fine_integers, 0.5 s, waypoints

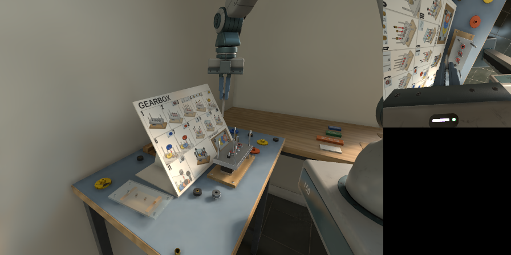R 391 -300 1104, 0 1 -100, -100 -3 0, 6. Base. Camera 345 320 1231, 24 -90 -37, -97 -25 -1
39064,-29976,110444,-22451,21840,45,639,0,0,0

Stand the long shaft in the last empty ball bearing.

32479,-29730,101968,-18474,25353,5,39,0,1,0
